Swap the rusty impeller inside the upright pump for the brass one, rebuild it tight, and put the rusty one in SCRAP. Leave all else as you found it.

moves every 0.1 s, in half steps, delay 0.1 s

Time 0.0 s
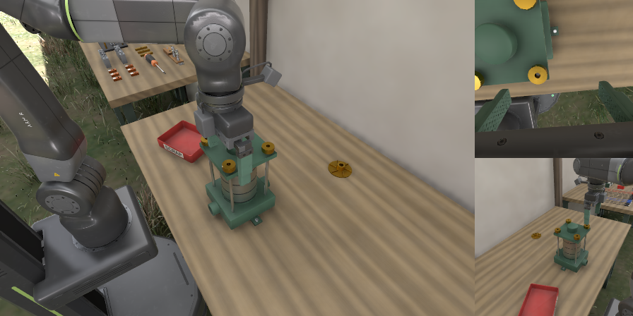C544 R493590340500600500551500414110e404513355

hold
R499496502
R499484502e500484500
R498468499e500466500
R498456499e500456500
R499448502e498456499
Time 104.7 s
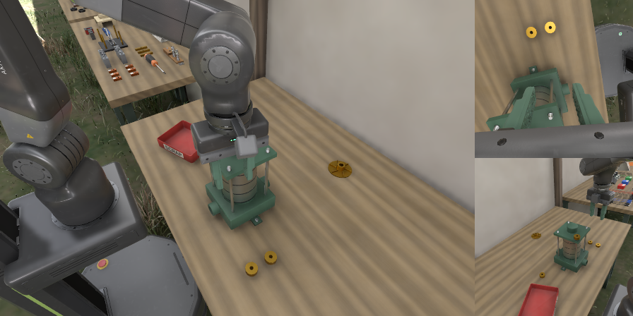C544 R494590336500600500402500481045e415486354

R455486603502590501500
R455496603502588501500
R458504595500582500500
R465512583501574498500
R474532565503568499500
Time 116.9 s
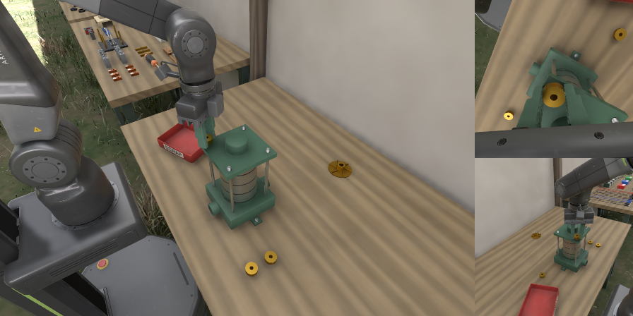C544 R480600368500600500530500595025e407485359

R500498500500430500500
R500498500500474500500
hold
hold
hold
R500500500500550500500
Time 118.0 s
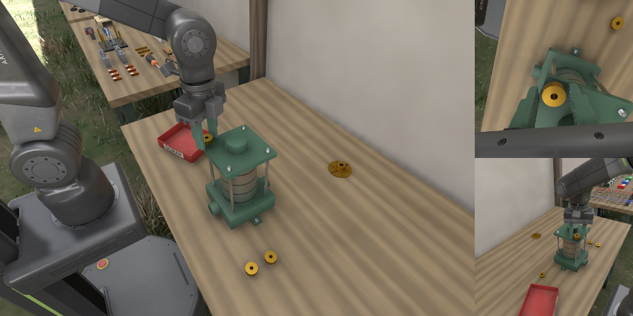C544 R480600367500600500572500570037e407485359

R500500500500620500500
R497500501500620500500
R497500501500620500500
R500498500500620500500
R500498500500620500500
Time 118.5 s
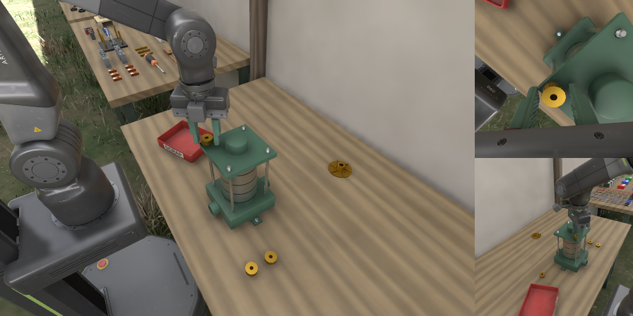C544 R480600368500600500597500477037e407485359

R500500500500620500500
R498500499500620500500
R498500499500620500500
R499500502500620500500
R499500502500620500500
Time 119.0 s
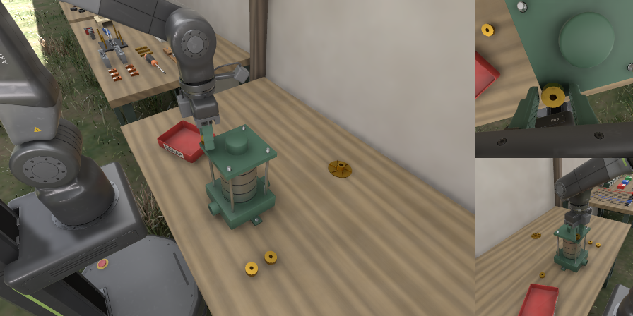C544 R480600367500600500521500402037e407485359

R500498500500620500500
R498498499500620500500
R500500500500620500500
R500500500501620498500
R500500500501620498500
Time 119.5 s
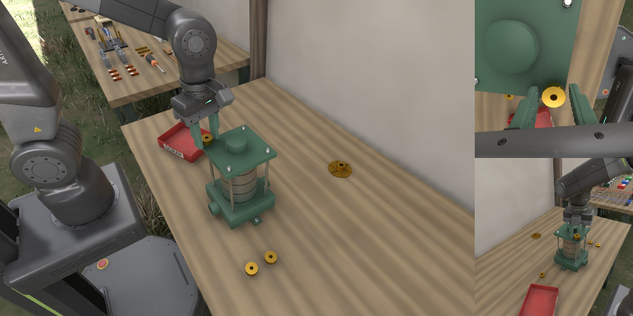C544 R480600368500600500415499447037e407485359

R498498499500620500500
R500500500500622500500
R499500502500622500500
R497500501500620500500
R500498500500612500463
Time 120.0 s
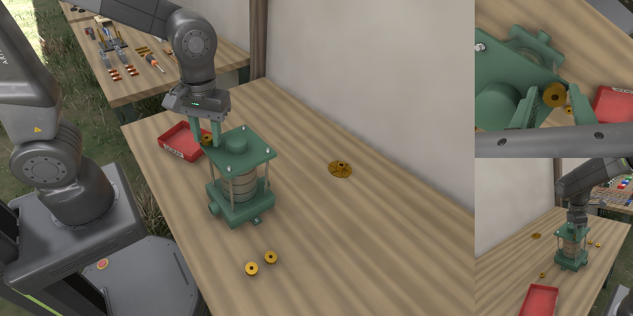C544 R480600368500600500410500545037e407486359

R500498500500570500500
hold
R500500500499504497500
hold
R500500500500500500500
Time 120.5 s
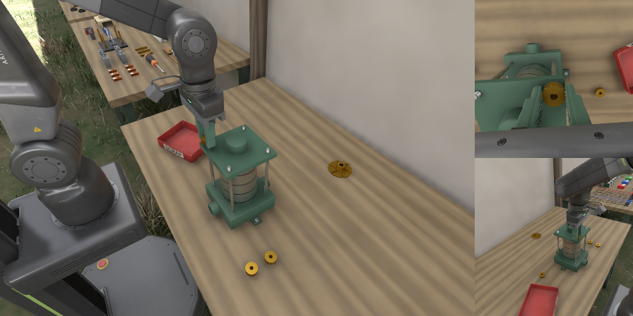C544 R480600368500600500446500584026e407485359

hold
hold
R500500500500450500500
R498500499500400500500
R500500500500380500500
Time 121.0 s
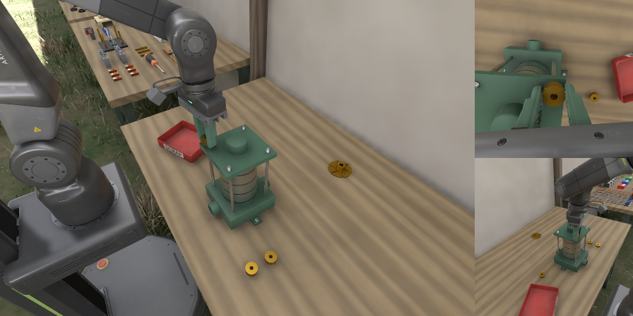C544 R480600368500600500427500568026e407485359

R501500498500380500500
R501500498500380500500
R501500498500380500500
R501500498500380500500
R501500498500380500500
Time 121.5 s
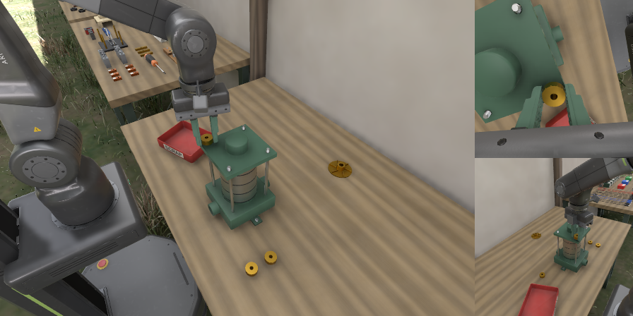C544 R480600368500600500407500464026e407485359

R501500498500380500500
R501500498500380500500
R501500498500380500500
R501500498500380500500
R501500498500378500500
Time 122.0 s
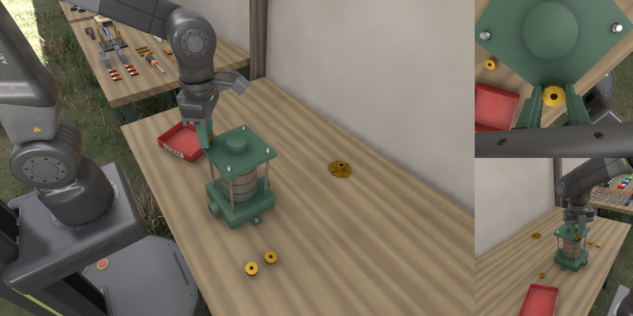C544 R480600368500600500492500400026e407485359

R501500498500378500500
R500500500500380500500
R500500500500380500500
R500500500500380500500
R500500500500380500500
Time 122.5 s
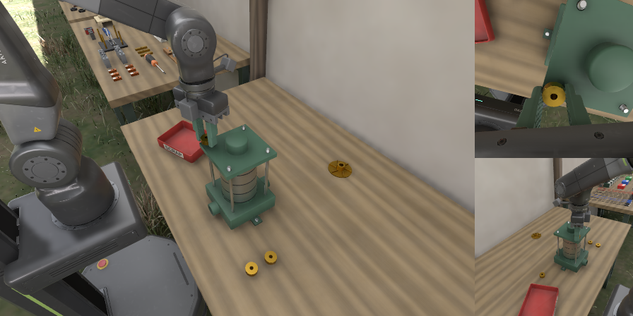C544 R480600367500600500591500459026e407485359

R500500500500380500500
R500500500500380500500
R500500500500380500500
R500500500500380500500
R500500500500380500500
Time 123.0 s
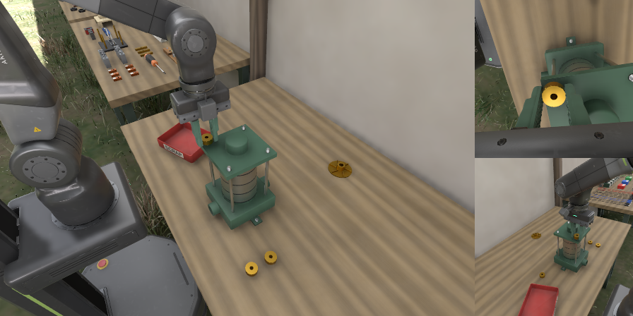C544 R480600368500600500583500555026e407485359

R500500500500378500500
R500500500500378500500
R500500500500388500510
R500500500500430500500
R500500500500474500500
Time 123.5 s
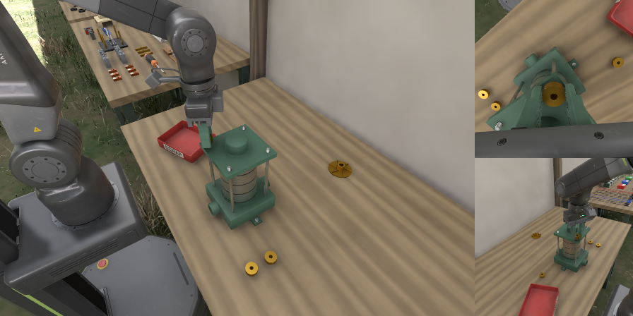C544 R480600368500600500490500599026e407485359

hold
hold
hold
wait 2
R498500499500550500500
R498500499500600500500
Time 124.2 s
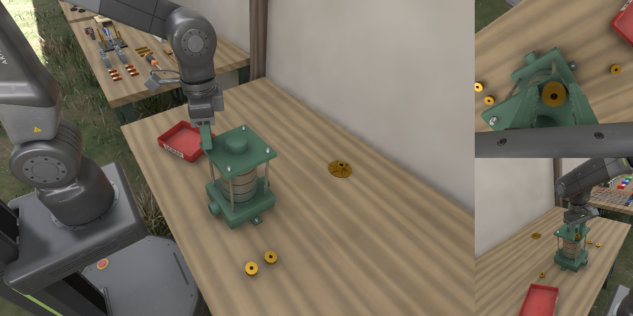C544 R480600368500600500492500600036e407485359

R500498500500618500500
R500498500500620500500
R500500500500620500500
R497500501500620500500
R497500501500620500500
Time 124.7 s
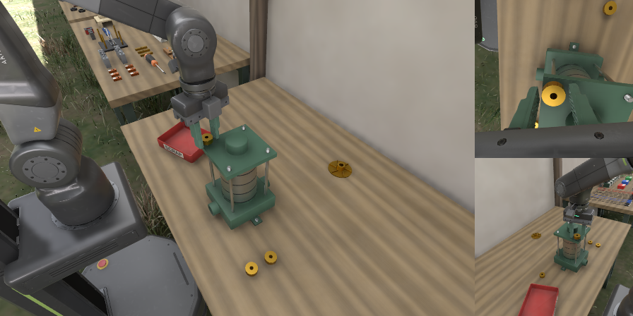C544 R480600367500600500585500552036e407485359

R500500500500620500500
R500500500500620500500
R500500500500620500500
R498498499500620500500
R500498500500620500500
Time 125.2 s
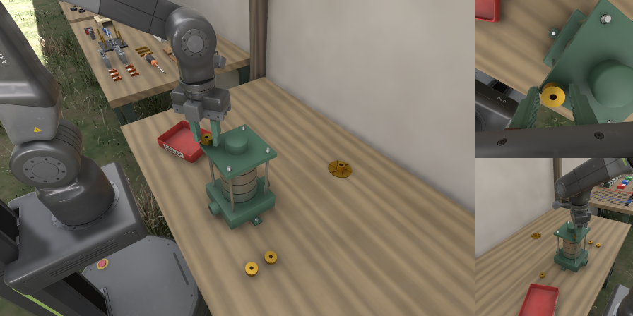C544 R480600367500600500584500446036e407485359

R499500502500620500500
R499500502500620500500
R498500499500622500500
R498500499500622500500
R500500500500620500500
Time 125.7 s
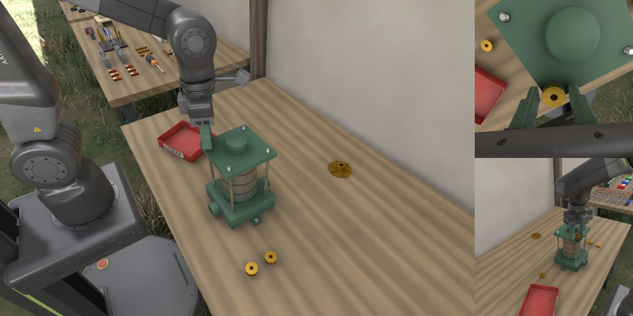C544 R480600367500600500487500401036e407485359

R500500500500620500500
R500498500500620500500
R500498500501620498500
R499500502501620498500
R497500501500620500500
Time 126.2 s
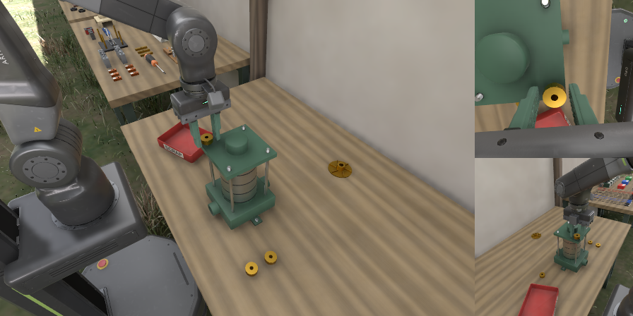C544 R480600367500600500405500468036e407485359

R498500499500620500500
R500500500500620500500
R500500500500620500500
R500498500500612500463
R498498499500570500500
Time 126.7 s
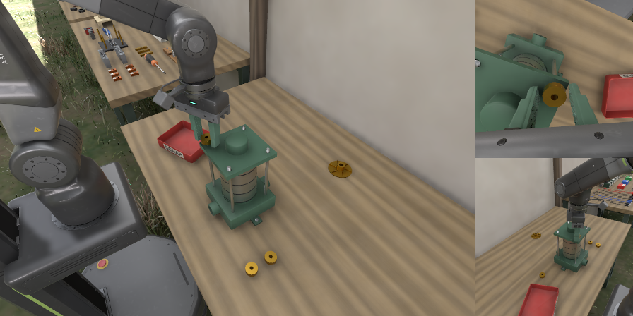C544 R480600367500600500429500571036e407485359

R498500499500526500500
hold
hold
hold
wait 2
R500500500500450500500
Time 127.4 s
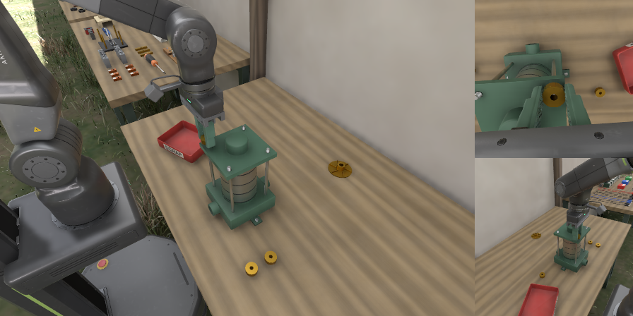C544 R480600368499600500446500584026e407485359

R500500500501400498500
R500500500501380498500
R500500500500380500500
R500500500498380499500
R500500500500380500500
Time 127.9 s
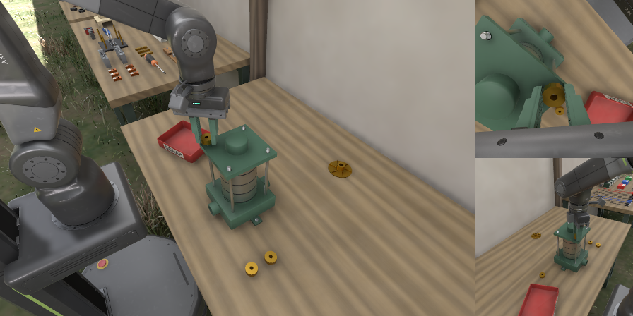C544 R480600368500600500400500508026e407485359

R500500500500380500500
R500500500500380500500
R500500500500380500500
R500500500500380500500
R500500500500378500500
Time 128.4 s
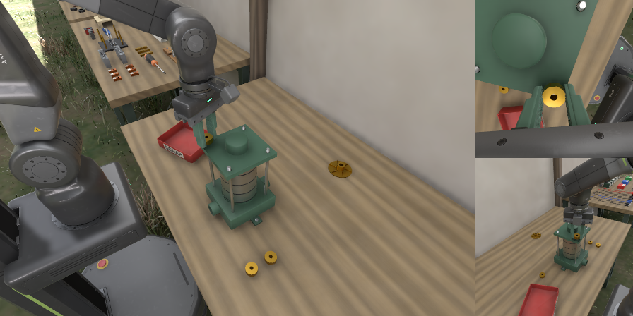C544 R480600368500600500459500409026e407485359

R500500500500378500500
R500500500500380500500
R500500500500380500500
R500500500500380500500
R500500500500380500500
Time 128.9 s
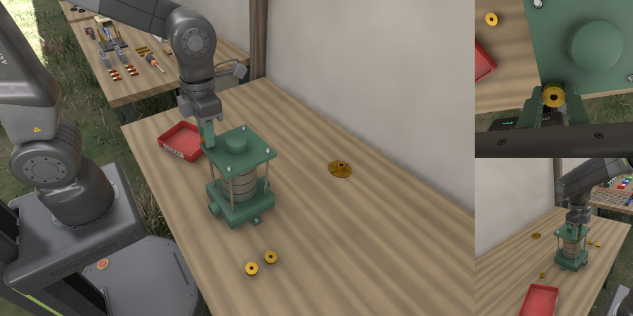C544 R480600368500600500565500424026e407485359

R500500500500380500500
R500500500500380500500
R501500498500380500500
R501500498500380500500
R500500500500380500500
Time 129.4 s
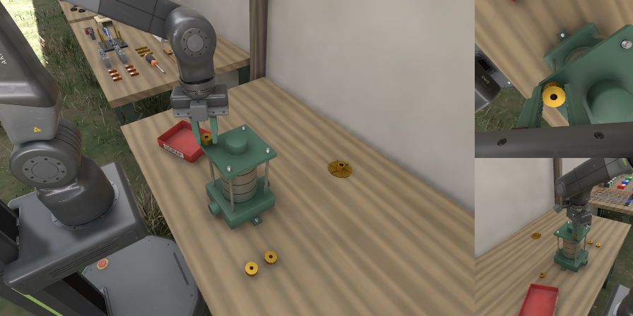C544 R480600368500600500597500525025e407485359

R500500500500378500500
R500500500500378500500
R500500500500380500500
R500500500500380500500
R500500500500388500512
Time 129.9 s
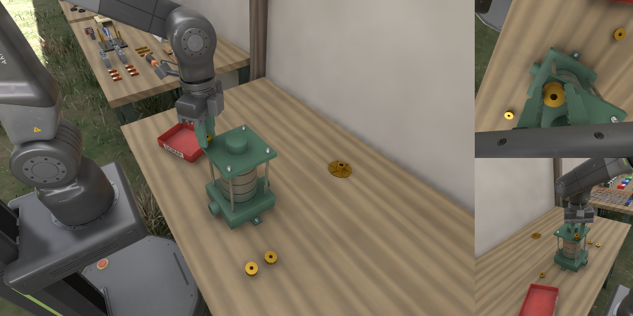C544 R480600368500600500519500598025e407485359

R500500500500430500500
R500500500500474500500
hold
hold
hold
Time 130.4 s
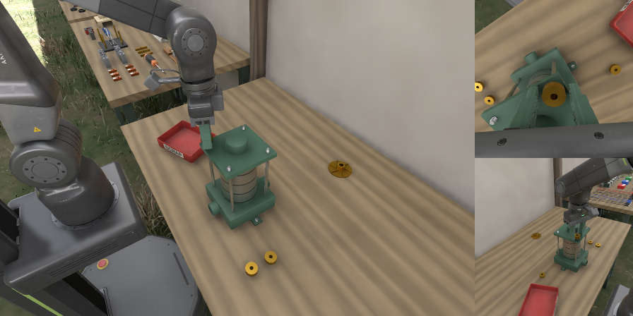C544 R480600368500600500488500599037e407485359

hold
hold
R498498499500548500500
R498498499500596500500
R500500500500614500500
R500500500500616500500
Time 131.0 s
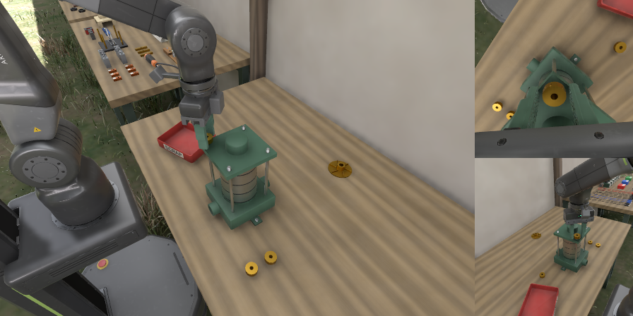C544 R480600367500600500543500590037e407485359

R500500500500616500500
R498500499500616500500
R497500501500616500500
R499498502500616500500
R500498500500616500500
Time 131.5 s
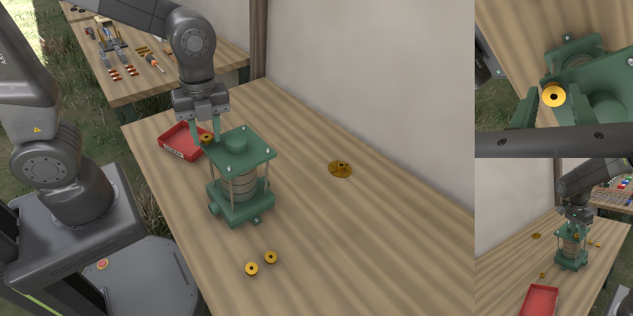C544 R480600368500600500599500515037e407485358

R500500500500616500500
R500500500500616500500
R500500500500608500463
R500500500500568500500
R497500501500526500500
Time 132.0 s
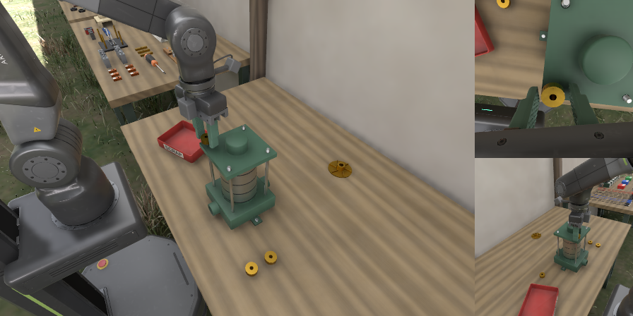C544 R480600368500600500563500422027e407485358

hold
hold
hold
R500500500500452500500
R500500500500404500500
R501500498500384500500
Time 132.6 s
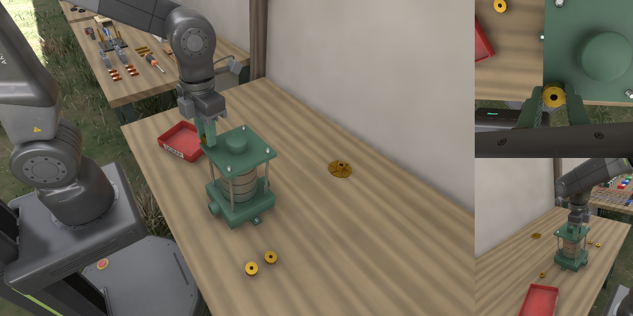C544 R480600368500600500578500438026e407485358

R501500498500384500500
R501500498498384499500
R501500498498384499500
R501500498500384500500
R501500498500384500500
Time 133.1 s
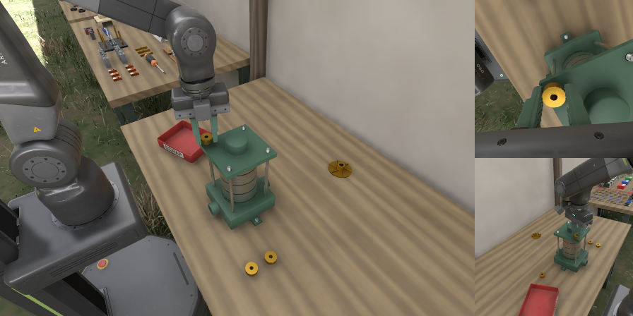C544 R480600368500600500592500540026e407485359

R501500498500384500500
R500498500500384500500
R500498500500382500500
R500498500500390500500
R498496499500432500500
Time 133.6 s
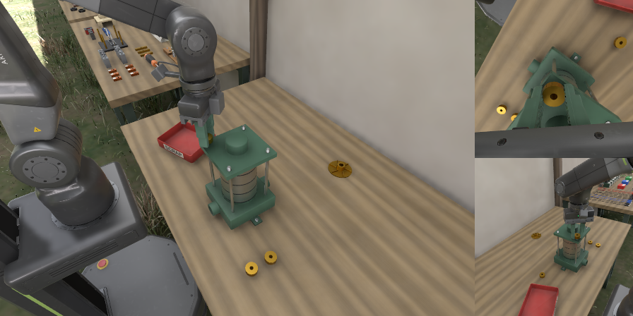C544 R480600368500600500508500600025e407485359

R498494499500476500500
hold
R500498500
hold
hold
R499496502
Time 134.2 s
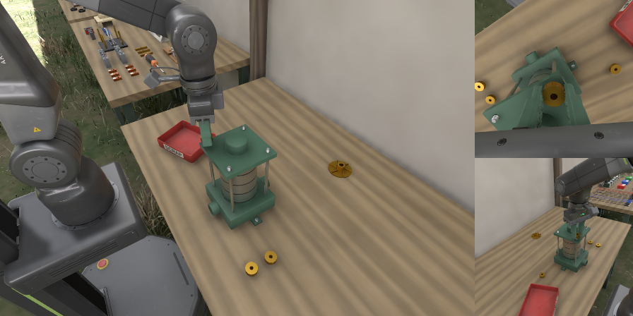C544 R480599367500600500488500599025e406485358

R501488503501504498500
R505468516501526498500
R512454533500550500500
R521462556499562502500
R530480574500570500500
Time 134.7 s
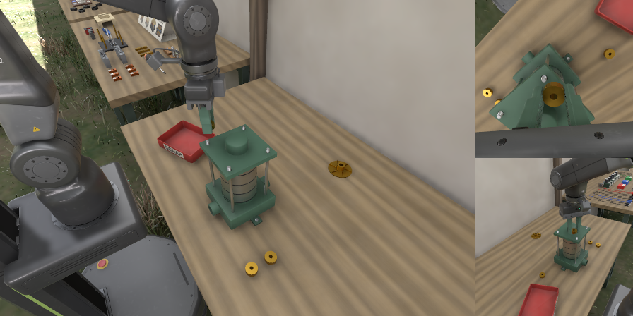C544 R483591374500600500519500598025e405485359

R536500588500578500500
R539514596502586501500
R541534597503592499500
R539552591501594498500
R532570579500592500500
